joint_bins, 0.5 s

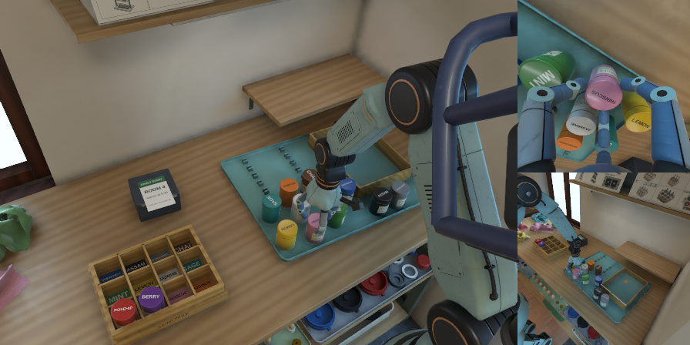R joints 19 33 114 4 28 -100, 422 -146 76, 0 0 -100, 21 98 1, 54, tips 0 -35 146, 30 17 147, -31 18 146. Torso joints 311. Base. Camera 15 490 974, 50 -50 -71, -66 -75 5

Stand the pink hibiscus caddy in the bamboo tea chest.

128 130 128 128 127 128 57 128 153 116 98 111 108 158 111 110 128 128 128 128
